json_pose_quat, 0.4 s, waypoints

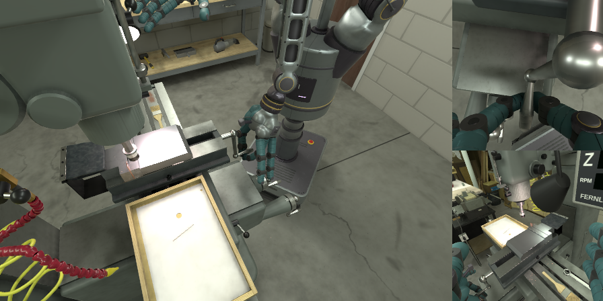R 538 -412 1366, 92 26 -28, 23 -96 -13, 202, tips 0 -119 232, 37 116 235, 0 116 235, -37 116 235. L 623 -70 903, 36 -21 -91, -49 -87 1, 0, tips 0 15 231, 37 -152 216, 0 -8 233, -37 -140 226. Camera 1185 169 1671, -54 -32 -77, -49 87 -2
{"right": {"position": [0.538, -0.412, 1.366], "rotation": [0.121, -0.798, -0.057, -0.588], "gripper": 0.202, "thumb": [0.000, -0.119, 0.232], "index": [0.037, 0.116, 0.235], "middle": [0.000, 0.116, 0.235], "ring": [-0.037, 0.116, 0.235]}, "left": {"position": [0.623, -0.070, 0.903], "rotation": [0.057, 0.945, -0.248, 0.206], "gripper": 0.000, "thumb": [0.000, 0.015, 0.231], "index": [0.037, -0.152, 0.216], "middle": [0.000, -0.008, 0.233], "ring": [-0.037, -0.140, 0.226]}}

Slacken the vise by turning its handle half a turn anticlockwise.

{"right": {"position": [0.538, -0.411, 1.366], "rotation": [0.121, -0.798, -0.058, -0.588]}, "left": {"position": [0.610, -0.088, 0.901], "thumb": [0.000, 0.015, 0.230], "index": [0.037, -0.137, 0.226], "middle": [0.000, -0.010, 0.233], "ring": [-0.037, -0.148, 0.219]}}
